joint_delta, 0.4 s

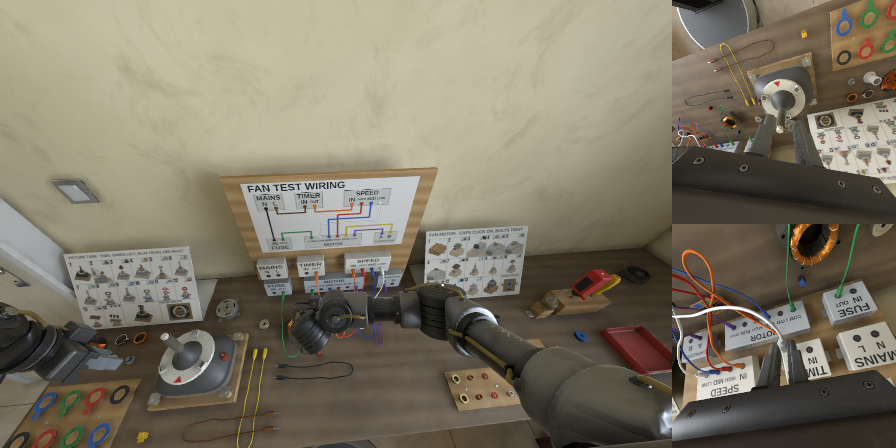R joints 49 4 -91 90 -38 -88 132, 515 29 188, 74 -3 -67, 7 100 3, 11. L joints 110 89 -114 138 -76 -7 110, 326 449 352, 17 -10 -98, 47 88 0, 28. Torso joints 922. Base. Camera 133 -6 865, 74 -6 -67, -7 -100 0

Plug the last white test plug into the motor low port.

R557421340254595756502489 L500499500502499500504500 B500500500
